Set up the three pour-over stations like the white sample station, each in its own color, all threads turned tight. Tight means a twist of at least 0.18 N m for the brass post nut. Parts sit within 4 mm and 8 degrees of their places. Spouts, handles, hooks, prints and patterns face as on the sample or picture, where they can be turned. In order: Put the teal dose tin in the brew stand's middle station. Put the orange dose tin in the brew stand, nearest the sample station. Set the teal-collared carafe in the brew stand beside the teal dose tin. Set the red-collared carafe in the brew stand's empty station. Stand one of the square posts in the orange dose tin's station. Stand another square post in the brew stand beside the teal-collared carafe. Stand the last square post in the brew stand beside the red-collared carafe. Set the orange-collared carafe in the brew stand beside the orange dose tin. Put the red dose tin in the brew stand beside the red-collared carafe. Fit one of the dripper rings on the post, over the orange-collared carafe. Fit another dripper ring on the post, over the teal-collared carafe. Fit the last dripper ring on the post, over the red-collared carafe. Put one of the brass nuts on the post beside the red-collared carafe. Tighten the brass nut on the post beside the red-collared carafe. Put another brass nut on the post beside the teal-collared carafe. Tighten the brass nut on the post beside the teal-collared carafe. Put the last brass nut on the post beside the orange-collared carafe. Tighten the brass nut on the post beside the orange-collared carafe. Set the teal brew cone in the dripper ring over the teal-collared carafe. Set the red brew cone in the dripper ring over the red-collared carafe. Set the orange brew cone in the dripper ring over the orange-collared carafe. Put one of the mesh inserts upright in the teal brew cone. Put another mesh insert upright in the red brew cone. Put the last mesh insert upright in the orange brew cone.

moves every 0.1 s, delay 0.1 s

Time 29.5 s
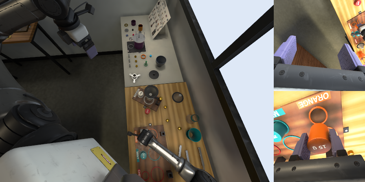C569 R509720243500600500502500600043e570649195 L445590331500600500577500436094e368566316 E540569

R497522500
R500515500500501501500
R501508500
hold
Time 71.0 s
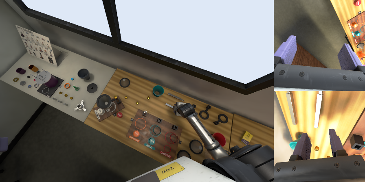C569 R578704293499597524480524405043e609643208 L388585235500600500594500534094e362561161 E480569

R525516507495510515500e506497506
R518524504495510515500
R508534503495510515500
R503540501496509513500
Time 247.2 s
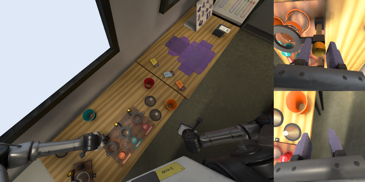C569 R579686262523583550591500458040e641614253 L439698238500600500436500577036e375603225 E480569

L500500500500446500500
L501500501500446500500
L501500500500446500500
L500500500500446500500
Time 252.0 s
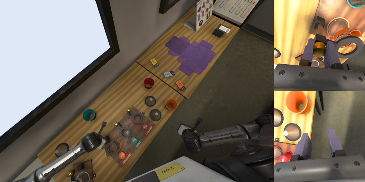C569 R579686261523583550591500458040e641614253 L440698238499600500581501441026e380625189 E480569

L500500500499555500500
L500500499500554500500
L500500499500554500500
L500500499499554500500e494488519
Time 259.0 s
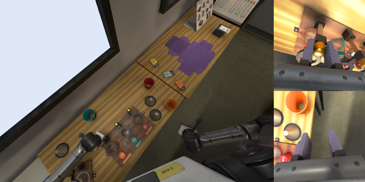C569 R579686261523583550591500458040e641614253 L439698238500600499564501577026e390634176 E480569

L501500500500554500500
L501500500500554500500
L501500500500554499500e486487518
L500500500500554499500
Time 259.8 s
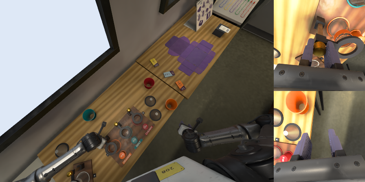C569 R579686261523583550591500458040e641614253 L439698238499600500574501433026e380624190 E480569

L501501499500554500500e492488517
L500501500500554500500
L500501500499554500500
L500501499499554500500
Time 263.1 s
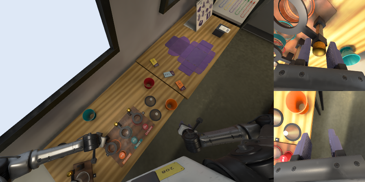C569 R579686261523583550591500458040e641614253 L439699238500600501400500498036e374610211 E480569

L501500500500446500500
L501500500500446500500
L500500500500446500500e503510484
L500500500500446500500
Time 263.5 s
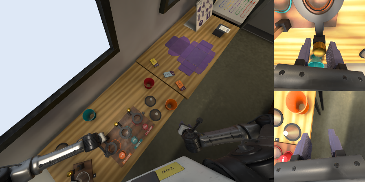C569 R579686261523583550591500458040e641614253 L440699238500600500432500427036e375615203 E480569

L500500501500446500500
L500501501500446500500
L500501500500446501500
L500500500500446501500
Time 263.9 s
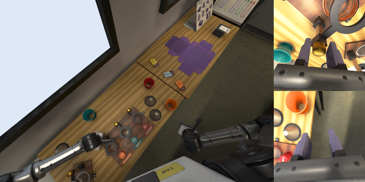C569 R579686261523583550591500458040e641614253 L439699238499600500506500400036e378620196 E480569

L500500500500446500500
L500500501501446500500
L500500501501446500500e506509487
L500500500500446500500
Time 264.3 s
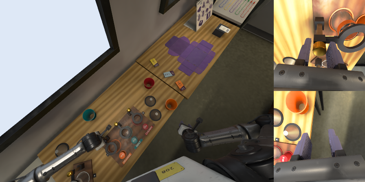C569 R579686261523583550591500458040e641614253 L440699238499600500570500428036e380624190 E480569

L499500500500446500500
L500500500500446500500
L500500500500446500500
L500500500500446500500
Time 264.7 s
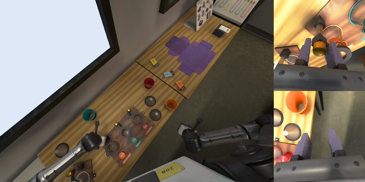C569 R579686261523583550591500458040e641614253 L439699238500600499600500501036e383628184 E480569

L500500499500446500500e512510485
L500500500500446500500
L499500500500446500500
L500501500500446500500
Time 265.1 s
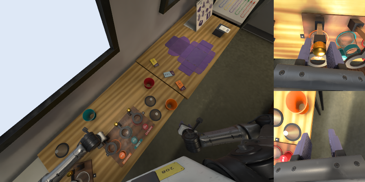C569 R579686262523583550591500458040e641614253 L439699238501600499561500579036e390634175 E480569

L500501499500446500500
L500500500500458500500e515510486
L500500499500479501500
hold
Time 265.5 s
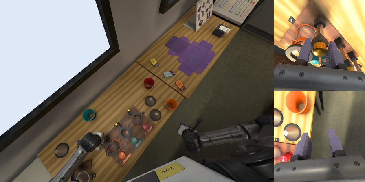C569 R579686261523583550591500458040e641614253 L439699238501600499506501600036e397639169 E480569

hold
L500500500500501500464
hold
hold
hold
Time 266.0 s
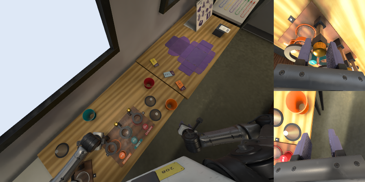C569 R579686261523583550591500458040e641614253 L439699238500600499507501600036e397639169 E480569

hold
hold
hold
hold
L500500501500512500500
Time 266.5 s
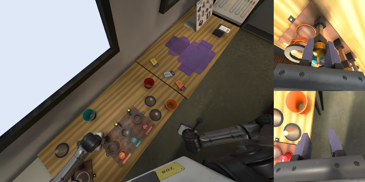C569 R579686261523583550591500458040e641614253 L439699238500600499507500600026e397639169 E480569

L500500501500533500500
L500500501500549499500
L500500500500554499500
L501500500500554500500e482486519
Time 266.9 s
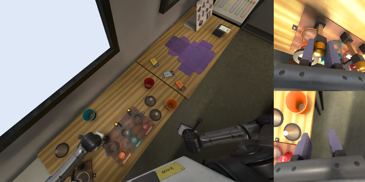C569 R579686261523583550591500458040e641614253 L439699238501600499556500583026e390634175 E480569

L501500500500554500500
L501500500500554500500
L501500500500554500500
L501500500500554500500
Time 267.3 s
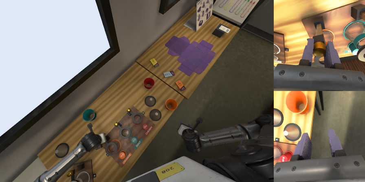C569 R579686261523583550591500458040e641614253 L439699238500600499596501527026e386630181 E480569

L501500500500554499500
L501499500500554499500
L501499500500554500500e490488518
L500499500500554500500
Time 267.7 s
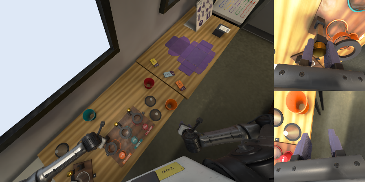C569 R579686261523583550591500458040e641614253 L440699238499600500580501441026e380625190 E480569

L500499500499554500500
L500499499500554500500
L500499499500554500500
L500499499500554500500
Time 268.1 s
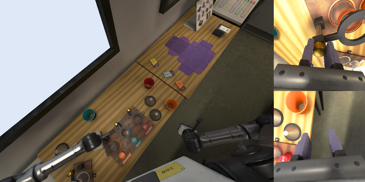C569 R579686262523583550591500458040e641614253 L440699238499600501513501401026e377620196 E480569

L500499500499555500500
L500499500499555500500e494487519
L500499499500554500500
L500499499500554500500
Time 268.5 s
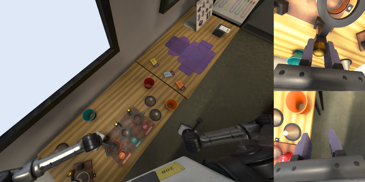C569 R579686262523583550591500458040e641614253 L440699238500600501437500423026e375615204 E480569

L500499500500554500500
L500499500500554500500
L500499500500554500500
L500499500500554500500e499484525
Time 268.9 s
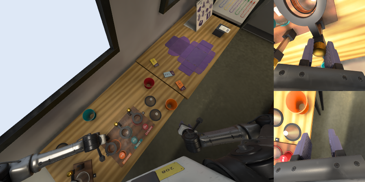C569 R579686261523583550591500458040e641614253 L439699238500600501400500492026e374610212 E480569

L500499500500554500500
L500499500500555500500
L500499500500555500500
L501499501500543500500
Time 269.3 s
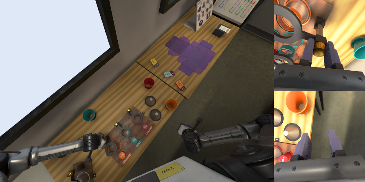C569 R579686261523583550591500458040e641614253 L439699238501600501419500558026e375605220 E480569

L501499500499522500500
hold
L500499499500501500500
hold
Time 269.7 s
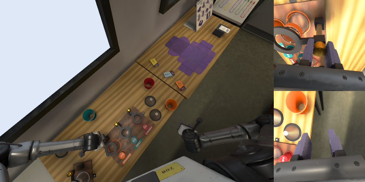C569 R579686261523583550591500458040e641614253 L439699238501600500447500585026e376602227 E480569

hold
L500499499500498500500
L500499499500496500514
hold
hold
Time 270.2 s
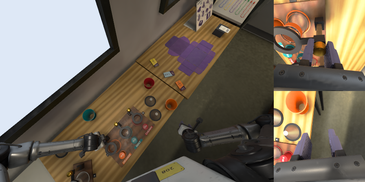C569 R579686261523583550591500458040e641614253 L439699238500600501445500583026e376602226 E480569

hold
hold
L500500501
hold
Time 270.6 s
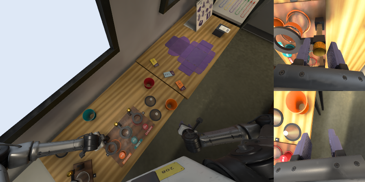C569 R579686261523583550591500458040e641614253 L439699238501600501444500583040e376602226 E480569

hold
hold
L500493500
L499486501
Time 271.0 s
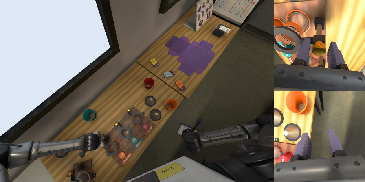C569 R579686261523583550591500458040e641614253 L439698238501600500444500583040e375601226 E480569

L495482506501500501500
L489482513503500502494
L480492526505500504500
L472503537507500505500
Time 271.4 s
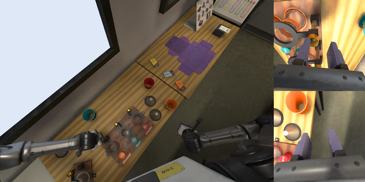C569 R579686261523583550591500458040e641614253 L434691244497600505444495583040e373595226 E480569

L468508543509500506500
L467509544510500507500
L467510543510500507500
L468511542509500506500
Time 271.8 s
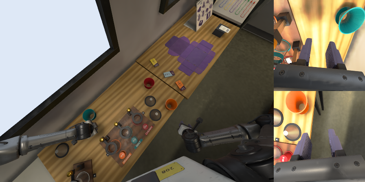C569 R579686261523583550591500458040e641614253 L421695263488598518446478581034e373593228 E480569

L473518535508500506500
L480526526508500506500
L490535514507500505500
L496539506506500504500
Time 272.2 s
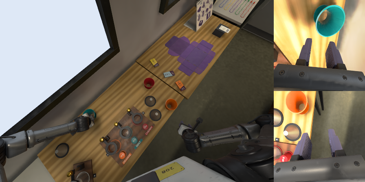C569 R579686261523583550591500458040e641614253 L411706274480594529448465578034e378600231 E480569

L500533501504500502500
L501522499503500501500
L500510499
hold
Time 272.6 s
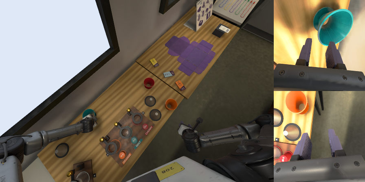C569 R579686261523583550591500458040e641614253 L411716275478592533449460576034e381608231 E480569

hold
hold
L497502499500500501495
L493506498
L489510497
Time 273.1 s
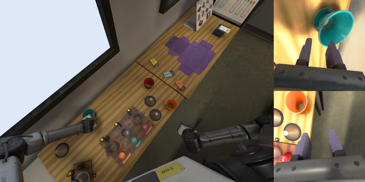C569 R579686261523583550591500458040e641614253 L411717275478592533449460576034e382608231 E480569

L487513497500500500495
L490516500
L494516503
L497512505
